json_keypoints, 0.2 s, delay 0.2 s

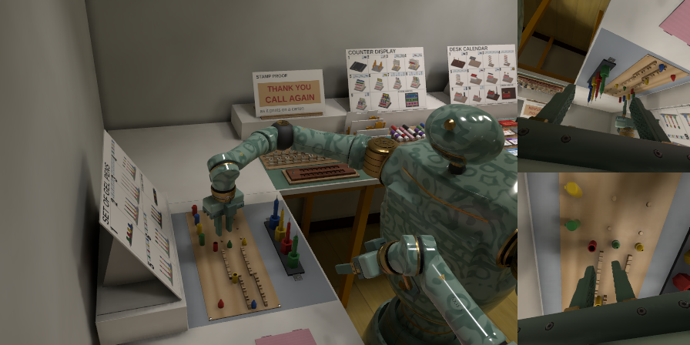R 550 -375 88, -1 1 -100, -99 -12 1, 24. L 385 -7 197, -2 -71 -71, 100 -2 0, 80. Base. Camera 990 510 901, -45 -72 -53, -87 50 5
{"right": {"points": [551.9, -375.7, 208.2, 572.4, -371.8, 88.0, 528.4, -377.2, 88.5]}, "left": {"points": [387.2, 77.9, 281.5, 435.3, -7.8, 196.4, 335.3, -5.9, 196.8]}, "base": [0.0, 0.0, 0.000]}

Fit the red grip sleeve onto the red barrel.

{"right": {"points": [569.1, -391.3, 181.9, 591.3, -389.7, 62.0, 547.2, -394.3, 61.9]}, "left": {"points": [387.2, 77.9, 281.4, 435.1, -7.9, 196.4, 335.1, -5.9, 196.8]}, "base": [0.1, -0.1, 0.000]}
